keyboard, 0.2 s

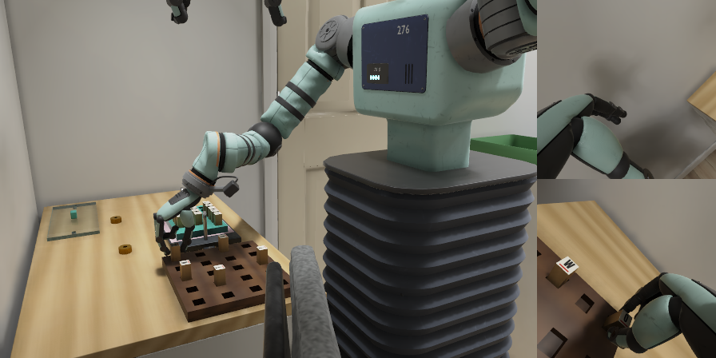R -181 328 737, 0 100 0, -93 0 -37, 8, tips 13 25 104, 13 55 105, 5 36 62. L -35 -51 425, 0 100 0, 92 0 40, 81, tips 13 10 103, 18 -89 104, 3 -90 105. Base. Camera 350, 0 25 97, 100 1 0

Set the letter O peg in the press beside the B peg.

R> a1 r11 x4 thumb 0 2 0 index 0 -3 0
